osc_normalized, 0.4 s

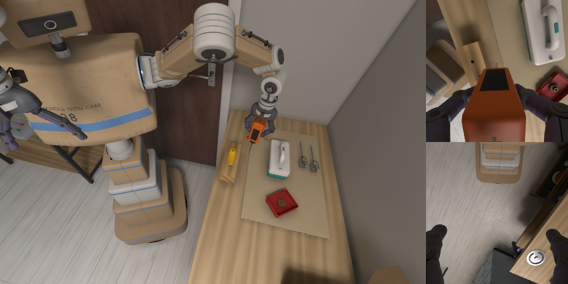R 284 -11 471, 0 0 -100, 0 100 0, 126, tips 0 -74 146, 0 74 147. L 191 598 259, -3 -2 -100, 63 78 -3, 35, tips 0 25 145, 0 -27 146. Base. Camera 650 299 838, -60 16 -78, 22 98 3

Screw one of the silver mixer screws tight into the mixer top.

[0.000, -0.002, 0.002, 0.000, 0.000, 0.000, -1.00, 0.000, 0.000, 0.000, 0.000, 0.000, 0.000, 0.402, 0.508, 0.025, 0.005, -0.016, 0.000, 0.67, 0.000, 0.000, 0.000, 0.000, 0.000, 0.000, 0.000, 0.000, 0.000]
